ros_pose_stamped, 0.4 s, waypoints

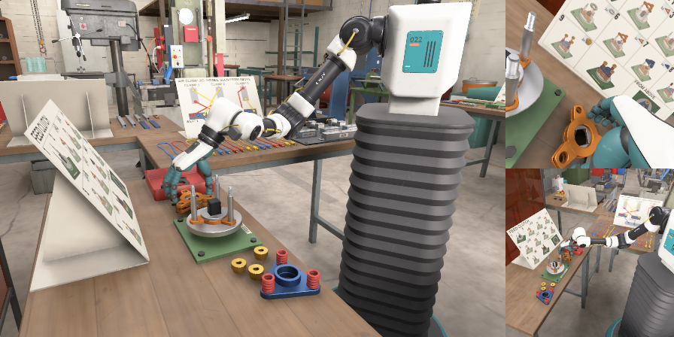R 484 -499 33, 0 0 -100, 77 -63 0, 75, tips 15 2 124, 21 92 126, 4 92 125, -12 93 122, -27 93 108. Base. Camera 1135 -44 373, -87 -38 -33, -40 92 1
pose: {position: {x: 0.4838, y: -0.4993, z: 0.0335}, orientation: {x: -0.904, y: -0.427, z: 0.000, w: 0.001}}
gripper: {position: 0.0753}
thumb: {thumb_x: 0.0151, thumb_y: 0.0016, thumb_z: 0.1241}
index: {index_x: 0.0209, index_y: 0.0915, index_z: 0.1255}
middle: {middle_x: 0.0039, middle_y: 0.0923, middle_z: 0.1253}
ring: {ring_x: -0.0123, ring_y: 0.0925, ring_z: 0.1218}
little: {little_x: -0.0271, little_y: 0.0931, little_z: 0.1078}
base: {forward: 0.0000, left: 0.0000, turn_left: 0.000}

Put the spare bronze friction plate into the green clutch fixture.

pose: {position: {x: 0.4836, y: -0.4998, z: 0.0330}, orientation: {x: -0.904, y: -0.427, z: 0.000, w: 0.000}}
gripper: {position: 0.0655}
thumb: {thumb_x: 0.0151, thumb_y: 0.0106, thumb_z: 0.1241}
index: {index_x: 0.0209, index_y: 0.0845, index_z: 0.1255}
middle: {middle_x: 0.0039, middle_y: 0.0843, middle_z: 0.1253}
ring: {ring_x: -0.0123, ring_y: 0.0850, ring_z: 0.1217}
little: {little_x: -0.0271, little_y: 0.0856, little_z: 0.1088}
base: {forward: 0.0002, left: 0.0000, turn_left: 0.000}
